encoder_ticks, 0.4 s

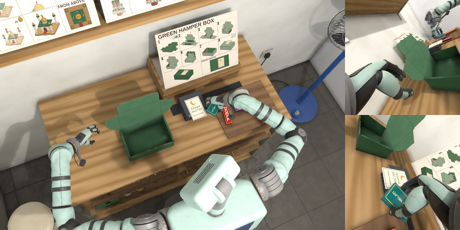R joints 37 66 -24 110 92 -74 20, 511 -264 111, 0 -1 -100, 77 64 -1, 49, tips 13 7 105, 18 69 105, 3 69 105. L joints 32 69 -9 92 132 -68 -17, 539 314 193, 11 -41 -91, -65 66 -37, 32, tips 13 -17 105, 17 -62 106, 3 -62 105. Torso joints 203. Base. Camera -12 260 1604, 34 -20 -92, -37 -93 6
2471,2799,1770,3298,3096,1210,2276,49,13,7,105,18,69,105,3,69,105,2413,2827,1943,3099,3546,1272,1849,32,13,-17,105,17,-62,106,3,-62,105,203,0,0,2048

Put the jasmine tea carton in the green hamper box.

2583,2694,1673,3327,3084,1148,2313,34,14,29,102,17,56,103,3,60,103,2413,2828,1945,3100,3547,1272,1850,33,13,-17,105,17,-61,105,3,-62,105,202,0,0,2048
